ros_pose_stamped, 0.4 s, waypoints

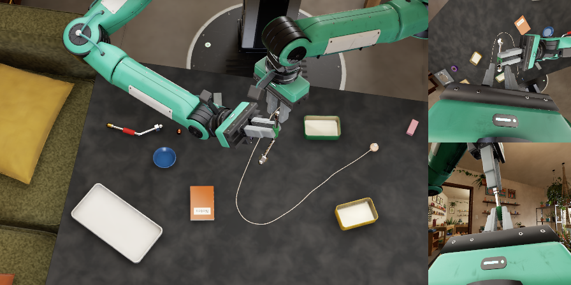R 645 -94 331, 41 68 60, 79 -60 15, 12. L 635 -88 397, 20 3 -98, -74 -66 -17, 23. Camera 1323 -272 1718, -42 3 -91, 1 100 3
right_pose: {position: {x: 0.6445, y: -0.0944, z: 0.3312}, orientation: {x: -0.366, y: -0.255, z: -0.817, w: 0.367}}
right_gripper: {position: 0.0121}
left_pose: {position: {x: 0.6353, y: -0.0884, z: 0.3972}, orientation: {x: -0.906, y: 0.411, z: -0.085, w: 0.056}}
left_gripper: {position: 0.0228}

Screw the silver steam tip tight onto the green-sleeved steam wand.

right_pose: {position: {x: 0.6445, y: -0.0943, z: 0.3314}, orientation: {x: -0.365, y: -0.255, z: -0.817, w: 0.367}}
right_gripper: {position: 0.0000}
left_pose: {position: {x: 0.6352, y: -0.0887, z: 0.3969}, orientation: {x: -0.994, y: 0.050, z: -0.097, w: 0.021}}
